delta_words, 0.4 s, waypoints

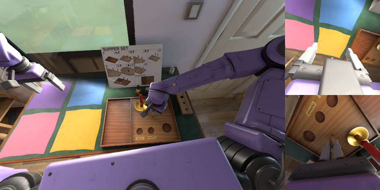R 66 519 211, 0 100 0, -84 0 54, 13. L -437 365 264, 0 100 0, 99 0 14, 94. Base. Head -8 58. Camera 629, 0 85 53, 100 0 0

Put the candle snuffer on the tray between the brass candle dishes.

R down 7 near 1 tipaway 0 close 5 L right 0 B500500500
